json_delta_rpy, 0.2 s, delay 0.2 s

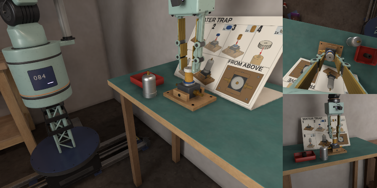R 800 443 136, 0 0 -100, -100 -6 0, 44. Camera 1244 -16 330, -78 45 -43, 53 84 -9

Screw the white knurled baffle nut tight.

{"arm": {"rotation": {"roll": 0.0, "pitch": 0.0, "yaw": -7.4}, "grip": 0.03}}
